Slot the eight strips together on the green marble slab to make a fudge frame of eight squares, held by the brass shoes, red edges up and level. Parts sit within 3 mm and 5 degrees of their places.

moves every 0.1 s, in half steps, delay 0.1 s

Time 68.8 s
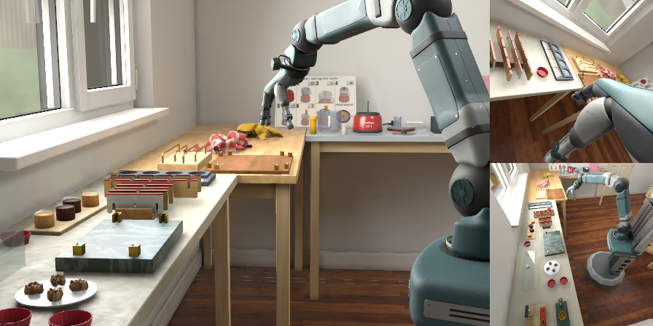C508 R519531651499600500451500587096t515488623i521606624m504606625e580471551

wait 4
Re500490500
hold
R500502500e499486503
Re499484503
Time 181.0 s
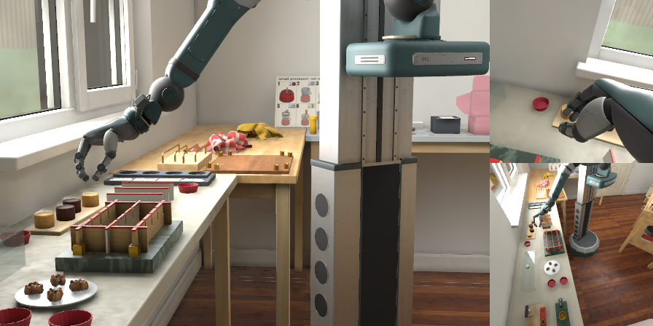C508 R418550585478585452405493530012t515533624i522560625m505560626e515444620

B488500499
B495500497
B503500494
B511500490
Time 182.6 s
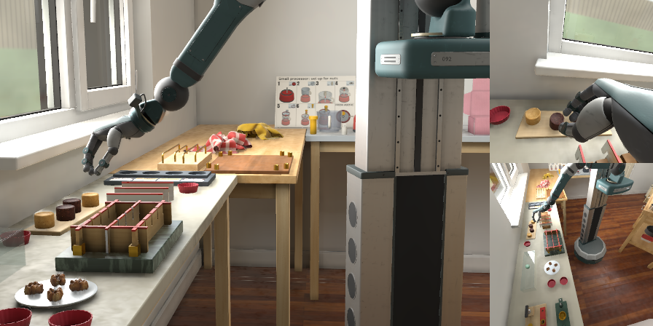C508 R416550603464585461420493559012t515533624i522560625m505560626e519444605

R498500501 B567496432
B569495432
R500500500500500500500 B571495430
R500500500 B572495429
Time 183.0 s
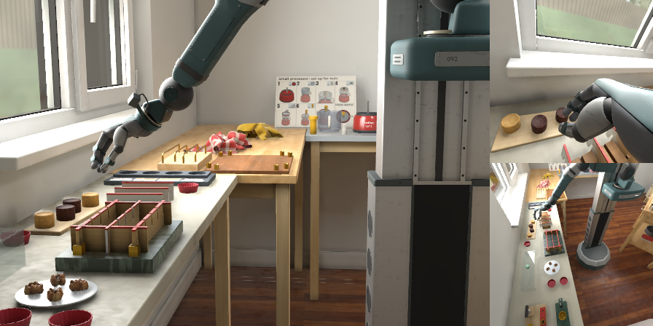C508 R419550612457585470434493575012t515533624i522560625m505560626e520444592

B572495430
B572495429
B572495429
B571495430
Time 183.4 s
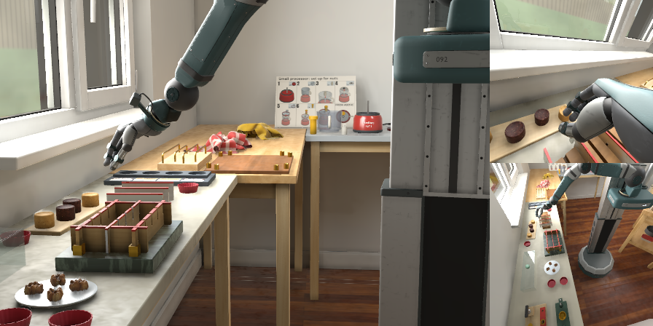C508 R423550621451585480452493588012t515533624i522560625m505560626e518444579

B569495431
B567495434
B565495437
B563496440
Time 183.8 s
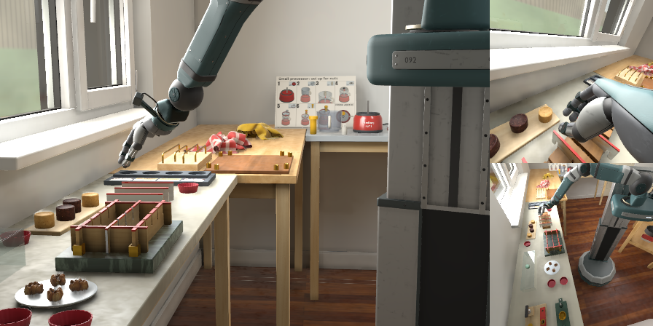C508 R430550628448585491473493596012t515533624i522560625m505560626e513444567

B559496443
B556496446
B551497451
R500500500 B547497457
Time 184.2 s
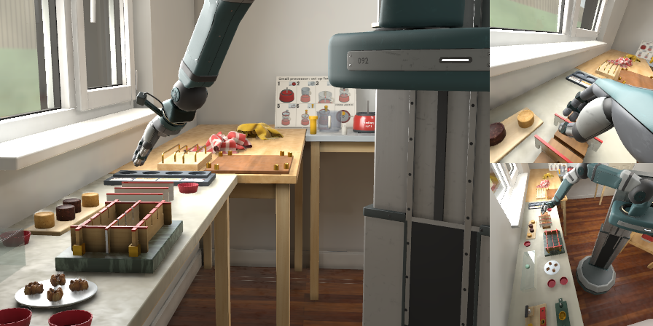C508 R437550633447585501491493599012t515533624i522560625m505560626e507444558

B543498461
R500500500 B538498466
B532498472
B527499477
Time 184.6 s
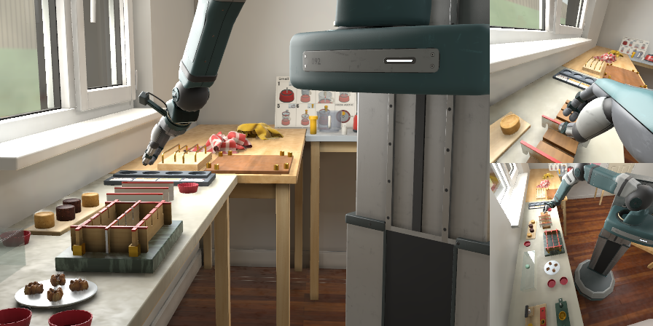C508 R441550636448585509504493600012t515533624i522560625m505560626e501444552

B522499484
R497500499 B516499488
B510499493
hold
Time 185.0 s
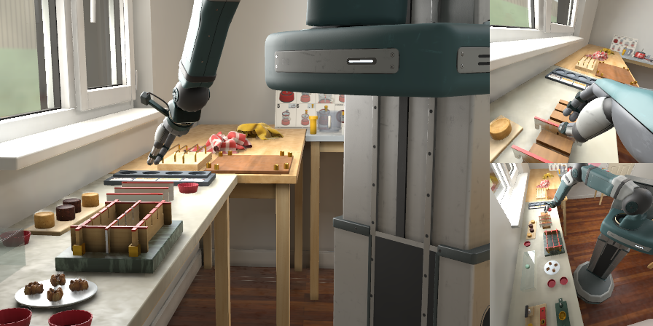C508 R443550637448585512511493599012t515533624i522560625m505560626e497444549

hold
hold
hold
hold
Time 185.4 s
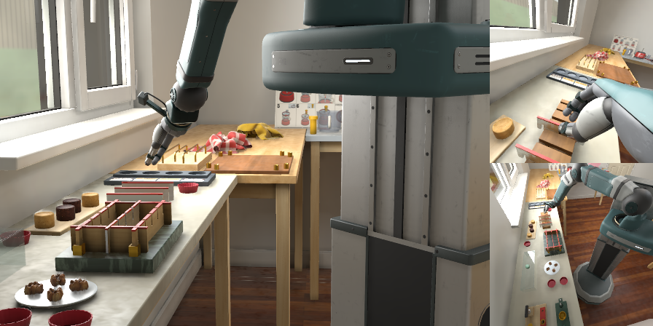C508 R443550636448585512511493599012t515533624i522560625m505560626e496444548

hold
hold
hold
hold
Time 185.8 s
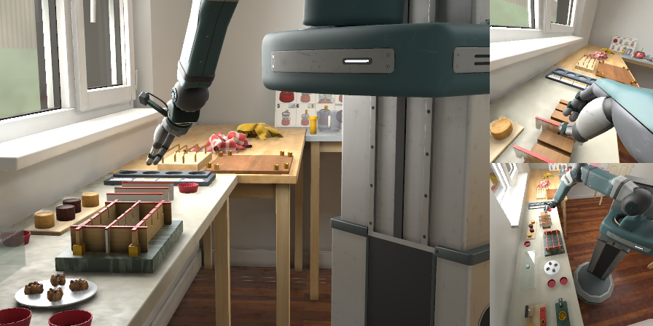C508 R443550637448585512511493599012t515533624i522560625m505560626e497444548

R502518514499500498500
R505534528499498494500
R505540526
R503534518501498497500
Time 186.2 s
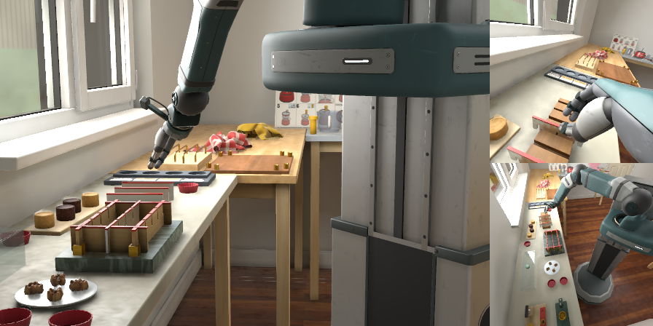C508 R444554640450586511511493599012t515533624i522560625m505560626e497450549

R503522507
R503510503500500500500
hold
hold
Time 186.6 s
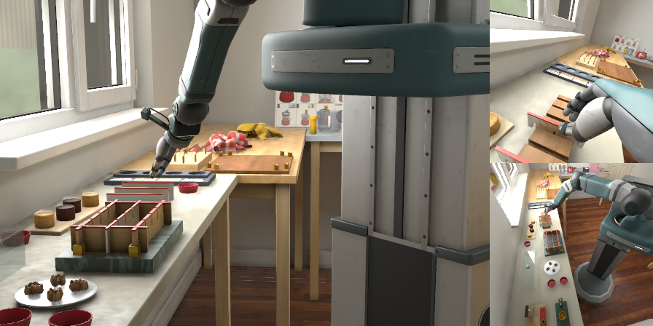C508 R444559642451587511510493599012t515533624i522560625m505560626e497457550

hold
R500514500499500498500
R500528500499498498500
R501530502
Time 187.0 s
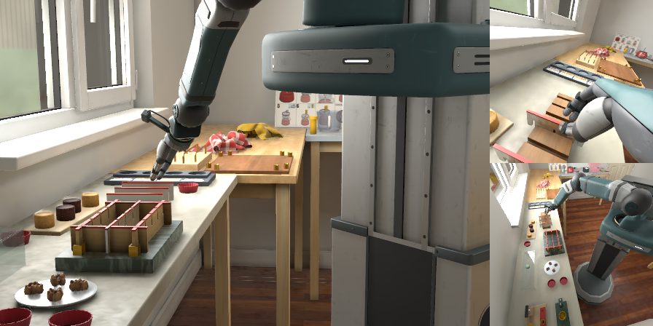C508 R444561642452587511510493599012t515533624i522560625m505560626e498458550

R502526499t500504500i500495500m499495500
R502516499500500500500
R500506500i500494500m500494500
R500502500t500504501i500494500m500494500
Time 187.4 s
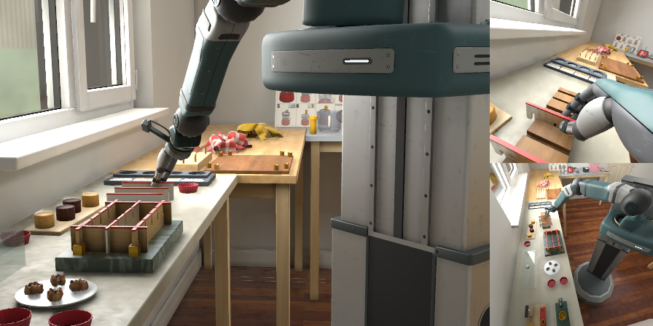C508 R444566642452587511509493599005t515536624i522556626m504556626e498464549

Ri500495500
Rt500501499i499498499m500499499
Rt501507497i499496498m500498498
Rt501513494i499493496m501496497
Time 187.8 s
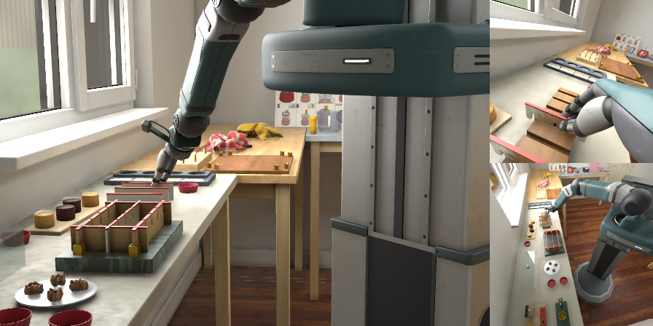C508 R444566642452587511509493599001t515536625i521553626m504553626e498464549

R500498500t502516494i499490496m501495497
R500494500t501514495
R500476500t501514495m500495498
R502452499
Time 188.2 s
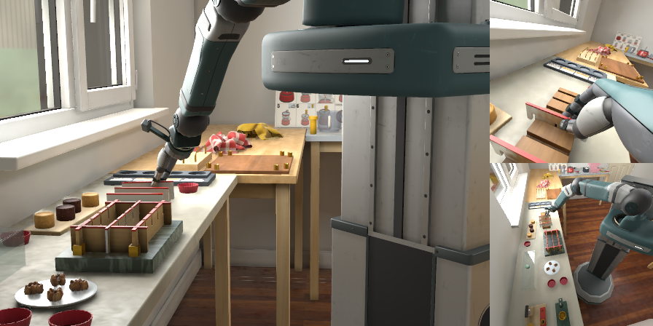C508 R444565642452587511509493599000t515538624i521552625m505553625e498464549

R502428495
R504414485
R514420461
R527438436
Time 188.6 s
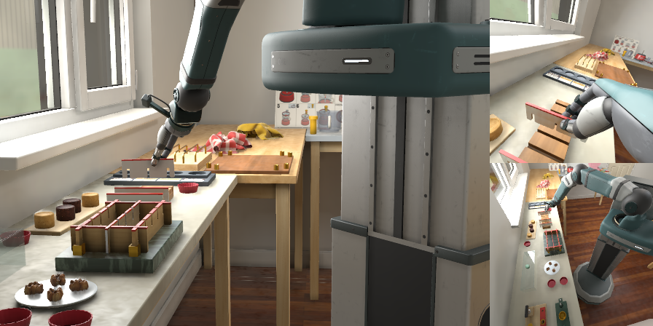C508 R445549640452587511509493599000t515538624i521552625m504553625e498448549

R535464418
R539486407499498498500
R539498403
R539500403
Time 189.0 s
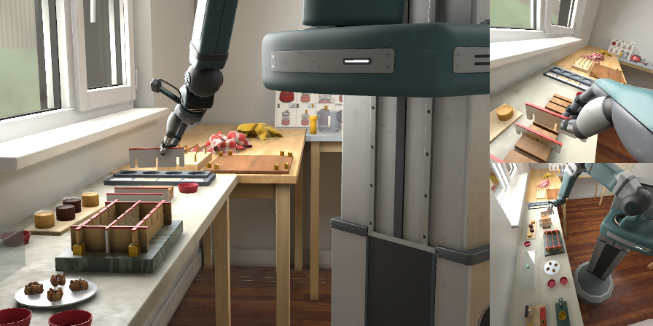C508 R454543622452587511509492599000t515538624i521552625m504553625e500428545

R542502404
R542502404
R542502404
R542502404
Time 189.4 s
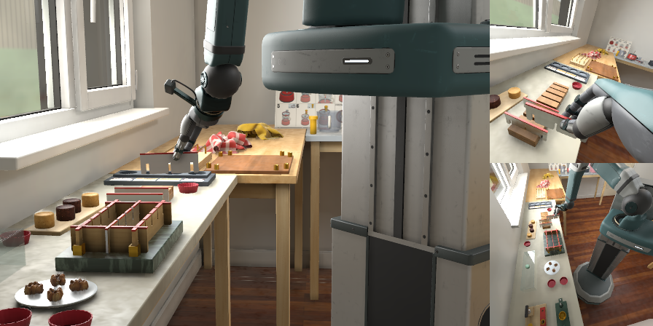C508 R464542601452587511509492599000t515538624i521552625m504553625e501418541

R542502406
R544502405
R544502405
R543502408
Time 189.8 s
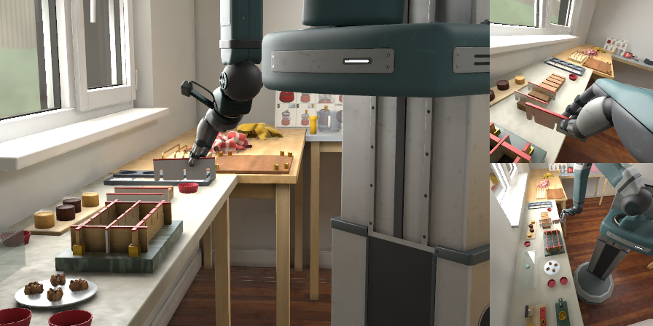C508 R474543580453587511509492599000t515538624i521552625m504553625e503413539

R538500421
R531500435500500500500
R518502460
R507502482
